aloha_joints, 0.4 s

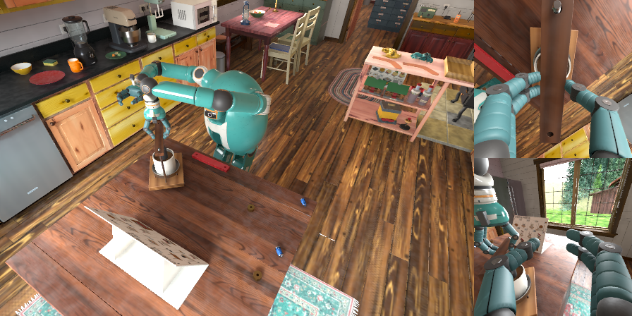R joints 54 81 -33 120 54 -13 128, 537 -163 1247, 73 68 1, 68 -73 3, 40, tips 0 -29 146, 12 28 147, -12 28 147. L joints 120 36 -86 66 -69 97 22, 517 56 1158, 6 9 -99, 84 -54 0, 31, tips 0 24 145, 12 -24 146, -12 -24 145. Torso joints 488. Base. Camera 944 973 1898, -53 -51 -67, -71 70 3
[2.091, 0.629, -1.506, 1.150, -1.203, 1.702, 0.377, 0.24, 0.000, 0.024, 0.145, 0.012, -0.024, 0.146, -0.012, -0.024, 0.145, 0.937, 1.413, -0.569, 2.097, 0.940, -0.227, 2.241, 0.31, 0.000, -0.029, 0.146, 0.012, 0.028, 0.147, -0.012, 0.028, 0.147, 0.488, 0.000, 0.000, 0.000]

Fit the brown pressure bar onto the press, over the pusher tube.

[2.046, 0.639, -1.519, 1.217, -1.229, 1.645, 0.414, 0.13, 0.000, -0.007, 0.131, 0.012, 0.003, 0.134, -0.012, 0.003, 0.134, 0.937, 1.412, -0.569, 2.097, 0.940, -0.227, 2.241, 0.32, 0.000, -0.029, 0.146, 0.012, 0.028, 0.147, -0.012, 0.028, 0.147, 0.488, 0.000, 0.000, 0.000]
